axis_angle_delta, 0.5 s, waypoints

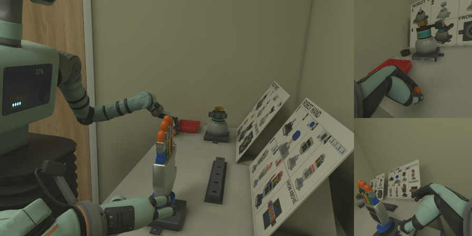R 571 -280 152, -11 92 -38, 98 16 8, 63, tips 12 1 104, 18 77 105, 3 77 105. L 442 508 16, 38 -33 -86, -66 -75 0, 7, tips 13 -23 105, 14 -50 106, 5 -37 63. Base. Camera 707 -669 411, -21 94 -26, 97 22 4

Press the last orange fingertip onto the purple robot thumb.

right position: 0.0 0.0 0.0; gripper: 6.4; thumb: 0.0 0.0 0.0; middle: 0.0 0.0 0.0
left position: 0.2 -1.2 1.9; rotation: -0.44 0.16 -0.89 1.1; gripper: 0.0; thumb: 0.1 -1.1 -0.3; index: 0.2 0.9 -0.4; middle: 0.0 0.0 -0.5
base: 0.0 0.0 0.0
